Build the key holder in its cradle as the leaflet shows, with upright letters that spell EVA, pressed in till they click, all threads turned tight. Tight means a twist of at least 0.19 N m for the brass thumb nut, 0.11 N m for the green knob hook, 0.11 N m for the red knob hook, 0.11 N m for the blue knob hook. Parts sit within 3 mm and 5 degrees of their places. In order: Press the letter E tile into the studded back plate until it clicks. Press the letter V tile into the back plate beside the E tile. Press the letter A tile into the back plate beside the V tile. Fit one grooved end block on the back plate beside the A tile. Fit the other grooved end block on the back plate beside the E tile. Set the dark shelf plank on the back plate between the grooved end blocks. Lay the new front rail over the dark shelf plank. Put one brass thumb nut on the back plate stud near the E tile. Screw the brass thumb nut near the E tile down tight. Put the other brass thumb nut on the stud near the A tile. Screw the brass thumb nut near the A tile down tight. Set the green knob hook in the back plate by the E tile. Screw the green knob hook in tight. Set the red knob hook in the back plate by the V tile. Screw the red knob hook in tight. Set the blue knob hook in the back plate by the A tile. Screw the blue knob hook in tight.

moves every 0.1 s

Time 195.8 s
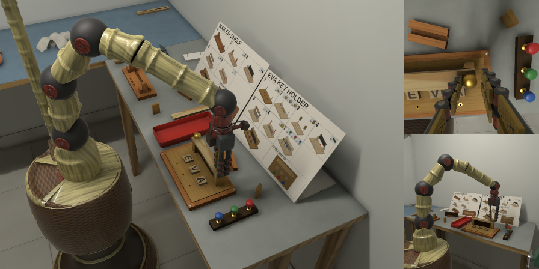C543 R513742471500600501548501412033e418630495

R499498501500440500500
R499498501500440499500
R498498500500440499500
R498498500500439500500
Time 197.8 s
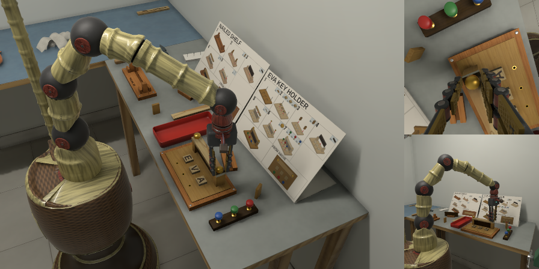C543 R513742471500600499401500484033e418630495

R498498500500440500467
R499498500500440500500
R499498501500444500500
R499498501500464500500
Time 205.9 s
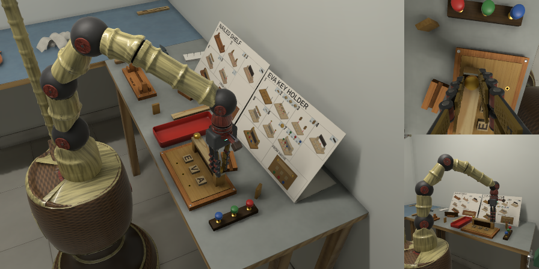C543 R513742471500600499412500453024e418630495

R499498501500561500500
R499498501500561500500
R499498501500560500500
R500498501500560500500
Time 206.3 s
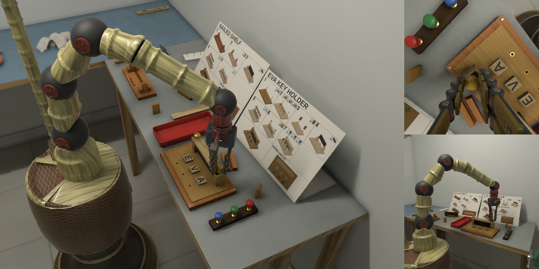C543 R513742471500600499407500538024e419630495

R500498501500561500500
R500498500500561500500
R501499500500560500500
R501499500500560500500
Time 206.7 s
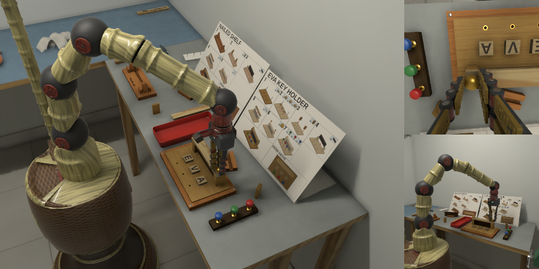C543 R512742472499600500470500595024e419630495

R501498499500561499500
R501498499500561499500
R501498499500560499500
R501498498500560499500
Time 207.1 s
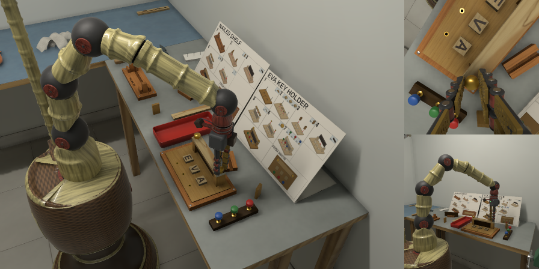C543 R512742472499600501554500584024e419631495

R501498498499561499500
R501498497499561499500
R501498497499561499500
R501498497499560500500
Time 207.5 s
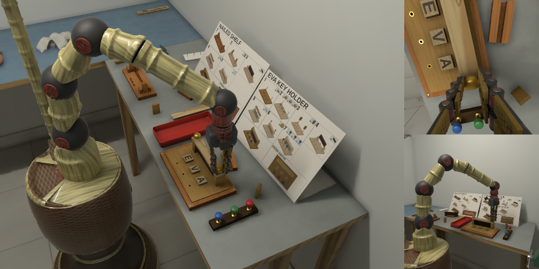C543 R513742472499600501599500512024e419630495

R500498497499560500500
R500498498499558500500
R499498500500495500500
hold
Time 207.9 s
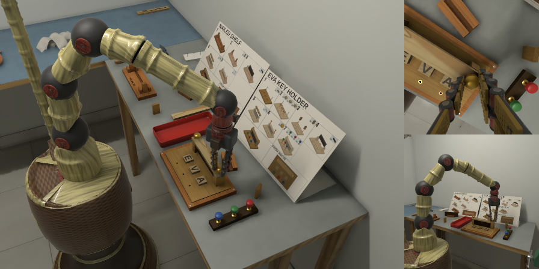C543 R513742472499600501590501457024e419630495

hold
hold
hold
R499498500499506499500
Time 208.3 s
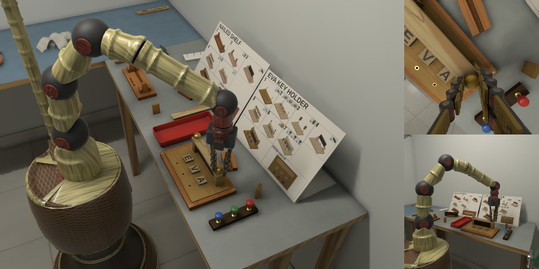C543 R513742472499600501596501473024e419630495

R499497500499513499500
R499497500499518499500
R499497500499519499500
R499497500499519499500
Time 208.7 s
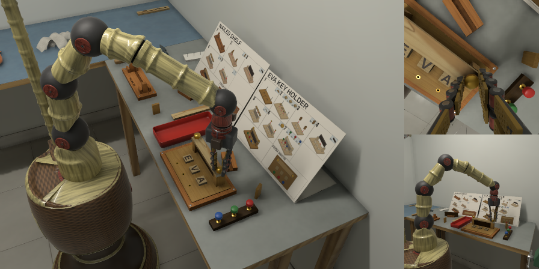C543 R513742472500600500589500454024e419630495

R499497500500518499500
R499497500500512500500
R499497499
hold
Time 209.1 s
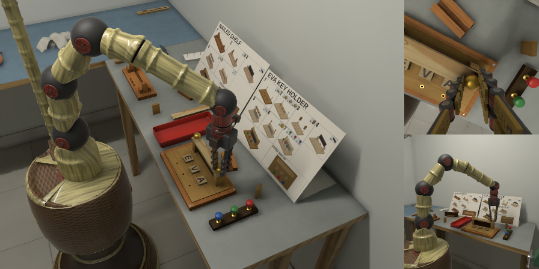C543 R513742472500600500580500440024e419630495

hold
R499497499500507499500
R499497499500513499500
R499497500499511500500
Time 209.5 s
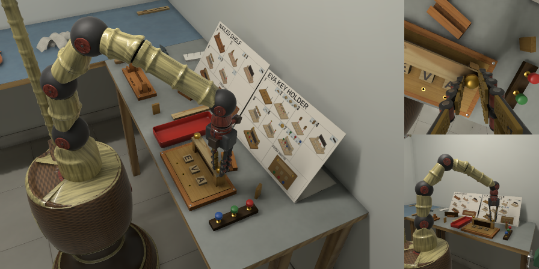C543 R513742472500600501576500435024e418630495

R499497500499505500500
hold
hold
R499497500500507499500
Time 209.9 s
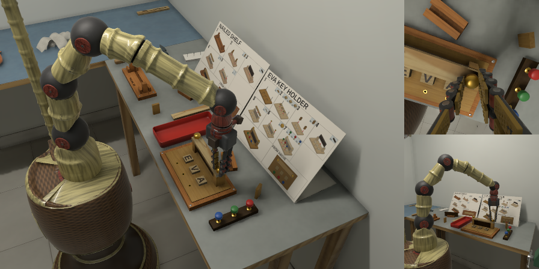C543 R513742472500600500572500431024e419630495

R499497500500513499500
R499497500500511500500
hold
hold
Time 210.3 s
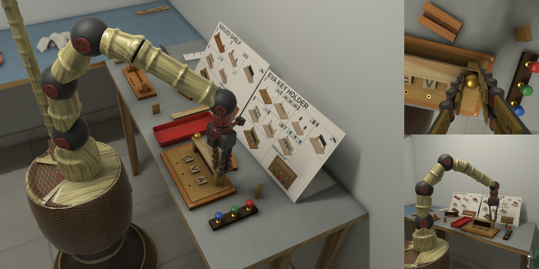C543 R513742472500600500563500423024e419630495

R499497500500501499514
hold
hold
hold
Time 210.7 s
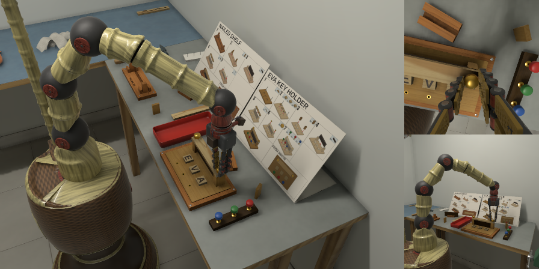C543 R513742472501600500563500422028e418630495

hold
hold
hold
hold
R499488500500499500505
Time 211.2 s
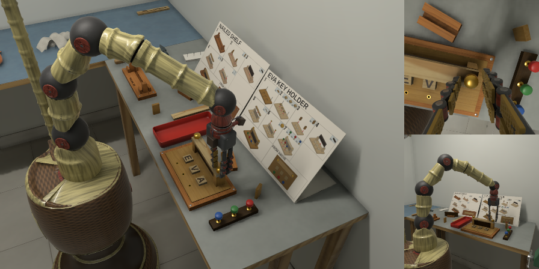C543 R513742472501600500563500422038e418630495

R500479499500495498500
R502479494498482495500
R503487489497469493500
R504493485495460493500
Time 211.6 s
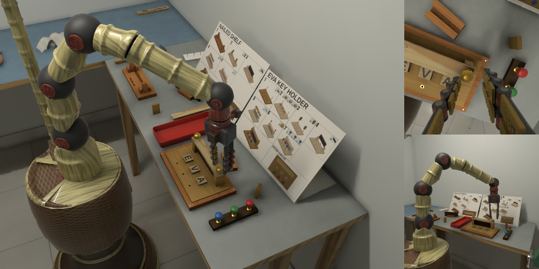C543 R514735469507600499579494440041e414628495

R506496483494456493500
R506497482493454495500
R506497481492453497500
R506498481492454499500
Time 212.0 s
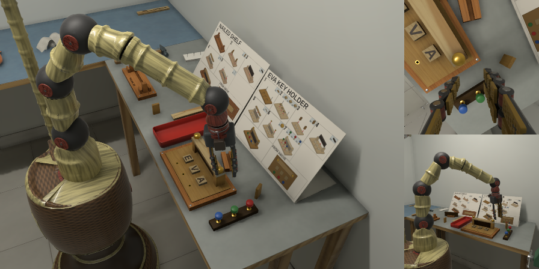C543 R517734461515599497599485501043e412628494

R506499481492454501500
R506500480492454502500
R506500480492454502500
R505502480492454502500
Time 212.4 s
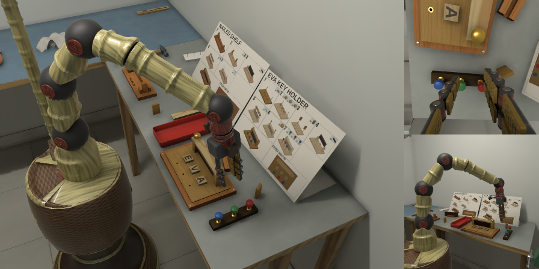C543 R519735454515599496581490557043e416630491

R506502480493454503500
R505505480494454505500
R506508480496456507500
R505514482498459509500
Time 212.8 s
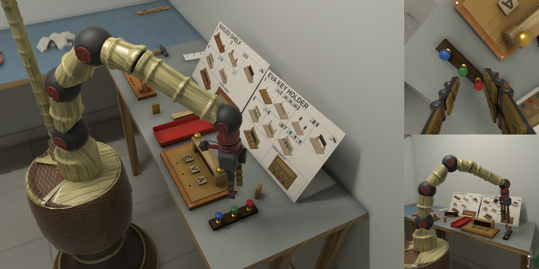C543 R522738444510599497521501598043e424633485

R505518485500465509500
R502521490501478507500
R500520494501490504500
R498512498
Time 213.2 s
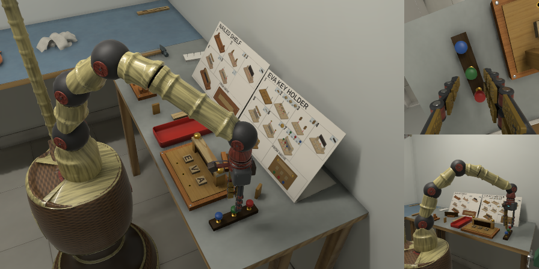C543 R524747439500600501486499599043e434640480

hold
hold
hold
hold
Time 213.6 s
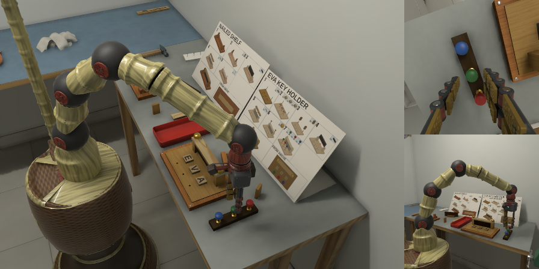C543 R524748439500600500486500599043e434640480

hold
hold
R500498500
hold
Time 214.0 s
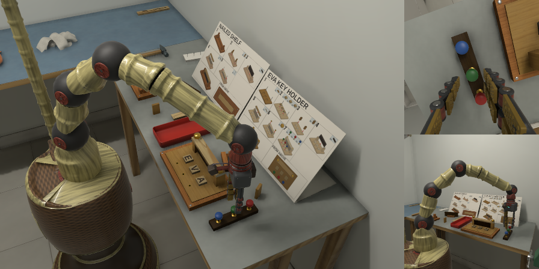C543 R524748439500600500486500599043e434640480

R499498501
hold
hold
R499500500500496500500
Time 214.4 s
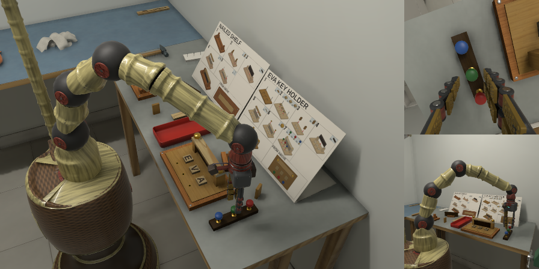C543 R524748439500600500486500599043e434640480

R499503500500492500500
R498504501500486500500
R497504501500482500500
R497504501500480499500
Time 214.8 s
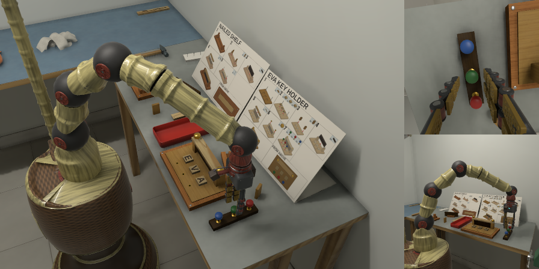C543 R524751439499600500465499594043e435641479

R497506501500481499500
R498508501500488500500
R499510501500496500460
R499507501500500500460
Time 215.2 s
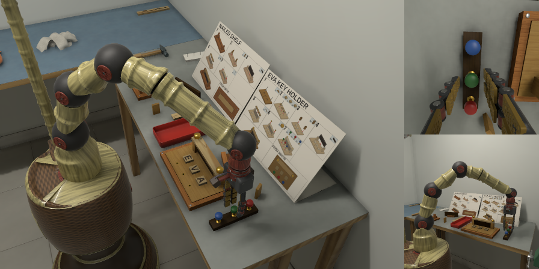C543 R524755439500600500452499588043e436642479

R498502500500500500460
R498498500
R498498501500500500460
R499498501500501500464
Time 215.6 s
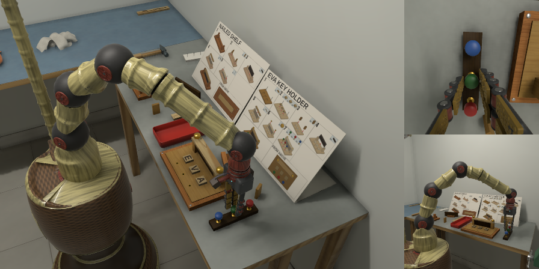C543 R524755439499600500452499588025e436642479

hold
hold
hold
hold
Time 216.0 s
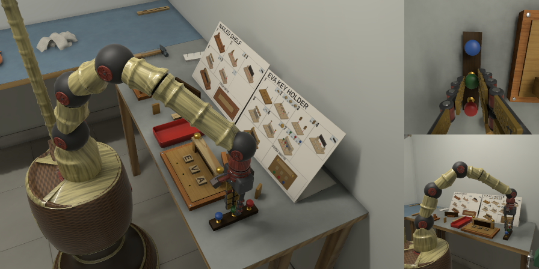C543 R524755439499600501452499588023e436642479

hold
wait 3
R498497501
hold
R498498500
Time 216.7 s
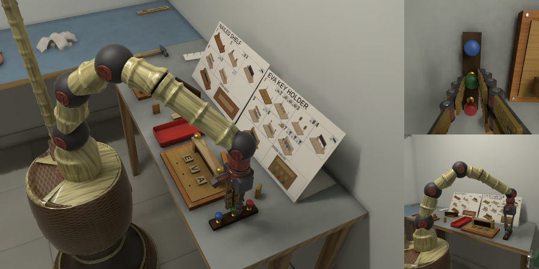C543 R524755439499600500452499588023e436642479

hold
hold
R498487501500499499500
R496476502499497497500
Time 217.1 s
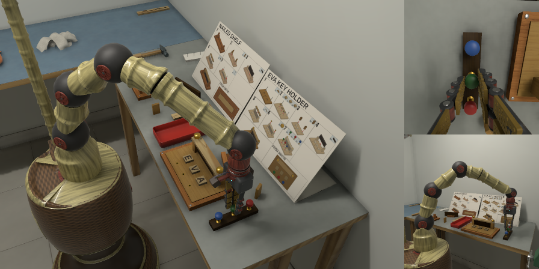C543 R524753439500600500451500587023e435641479

R488470505495491490500
R478474508491484482500
R471478512487478479500
R469483514485475480500
